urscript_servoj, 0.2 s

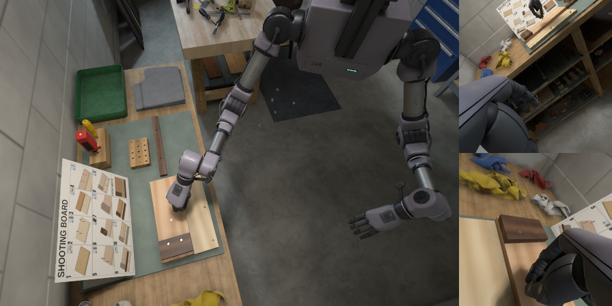R joints 18 19 78 10 -61 14, 580 -440 106, 0 0 -100, 96 -27 0, 0, tips 15 41 124, 21 53 124, 5 55 125, -12 43 56, -28 40 51. L joints 15 26 85 -121 84 117, 488 249 161, 0 0 -100, -47 88 0, 88, tips 15 5 124, 25 -98 126, 5 -98 125, -15 -99 122, -38 -94 107. Torso joints 779. Base. Camera 856 -208 1109, -49 -10 -87, -24 97 2
servoj([0.3220, 0.3271, 1.3646, 0.1659, -1.0680, 0.2378]) # right
rq_move(255) # right
set_thumb([0.015, 0.041, 0.124]) # right
set_index([0.021, 0.053, 0.124]) # right
set_middle([0.005, 0.055, 0.125]) # right
set_ring([-0.012, 0.043, 0.056]) # right
set_little([-0.028, 0.040, 0.051]) # right
servoj([0.2623, 0.4625, 1.4862, -2.1094, 1.4630, 2.0429]) # left
rq_move(21) # left
set_thumb([0.015, 0.005, 0.124]) # left
set_index([0.025, -0.098, 0.126]) # left
set_middle([0.005, -0.098, 0.125]) # left
set_ring([-0.015, -0.099, 0.122]) # left
set_little([-0.038, -0.094, 0.107]) # left
set_torso([0.779])
set_base([0.000, 0.000, 0.0000])

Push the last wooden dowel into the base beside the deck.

servoj([0.3937, 0.2286, 1.2873, 0.1227, -1.0462, 0.1548]) # right
set_thumb([0.015, 0.048, 0.122]) # right
set_index([0.021, 0.051, 0.123]) # right
set_middle([0.005, 0.049, 0.122]) # right
set_ring([-0.012, 0.042, 0.056]) # right
set_little([-0.028, 0.041, 0.051]) # right
servoj([0.2623, 0.4624, 1.4856, -2.1081, 1.4628, 2.0428]) # left
set_thumb([0.015, 0.004, 0.125]) # left
set_middle([0.005, -0.098, 0.126]) # left
set_little([-0.039, -0.096, 0.106]) # left
set_base([0.000, 0.000, -0.0001])
